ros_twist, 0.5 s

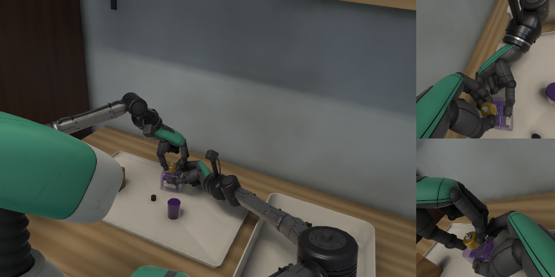R 678 -71 52, 1 91 -42, 100 -2 0, 34, tips 16 20 124, 24 70 126, 7 70 126, -10 43 56, -22 42 51. L 676 -62 87, -1 1 -100, -52 85 1, 17, tips 16 -31 124, 23 -63 125, 6 -63 125, -10 -40 59, -21 -40 53. Base. Camera -111 -278 638, 87 13 -48, 19 -98 9

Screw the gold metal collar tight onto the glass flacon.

right_twist: {linear: {x: 0.000, y: 0.000, z: 0.000}, angular: {x: 0.00, y: 0.00, z: 0.00}}
right_gripper: {position: 0.020}
right_thumb: {thumb_x: 0.000, thumb_y: 0.000, thumb_z: 0.000}
right_index: {index_x: 0.000, index_y: 0.000, index_z: 0.000}
right_middle: {middle_x: 0.000, middle_y: 0.000, middle_z: 0.000}
right_ring: {ring_x: 0.000, ring_y: 0.000, ring_z: 0.000}
right_little: {little_x: 0.000, little_y: 0.000, little_z: 0.000}
left_twist: {linear: {x: 0.000, y: 0.000, z: 0.000}, angular: {x: -0.01, y: 0.00, z: -0.10}}
left_gripper: {position: 0.022}
left_thumb: {thumb_x: -0.001, thumb_y: 0.046, thumb_z: 0.015}
left_index: {index_x: 0.004, index_y: -0.031, index_z: 0.008}
left_middle: {middle_x: 0.000, middle_y: -0.026, middle_z: 0.008}
left_ring: {ring_x: 0.000, ring_y: 0.000, ring_z: 0.004}
left_little: {little_x: -0.001, little_y: -0.001, little_z: 0.002}
cmd_vel: {linear: {x: 0.000, y: 0.000}, angular: {z: 0.000}}
